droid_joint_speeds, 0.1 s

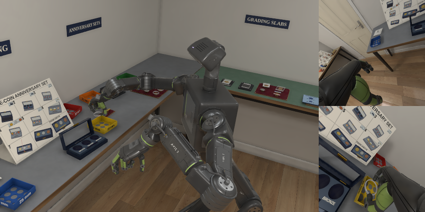R joints 67 49 -62 107 -140 105 -99, 520 -298 125, -4 -6 -100, 78 -63 1, 25, tips 17 19 107, 17 73 108, 6 45 63, -10 43 56, -22 42 51. L joints 58 76 -37 138 70 -90 55, 382 278 203, -1 0 -100, -100 0 1, 77, tips 15 -1 125, 24 -93 125, 6 -93 125, -10 -40 66, -22 -39 60. Torso joints 422. Base. Camera 444 1219 944, -15 -88 -45, -99 13 6

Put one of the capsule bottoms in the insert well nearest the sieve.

[0.29, -0.47, -0.66, -0.23, 0.15, 0.42, 0.97, 0.90, 0.000, 0.000, 0.000, 0.000, 0.000, 0.000, 0.000, 0.000, 0.000, 0.000, 0.000, 0.000, 0.000, 0.000, 0.000, -0.01, 0.00, -0.01, 0.00, -0.02, 0.01, 0.00, 0.21, 0.000, 0.000, 0.000, 0.000, 0.000, 0.000, 0.000, 0.000, 0.000, 0.000, 0.000, 0.000, 0.000, 0.000, 0.000, 0.005, 0.000, 0.004, 0.00]
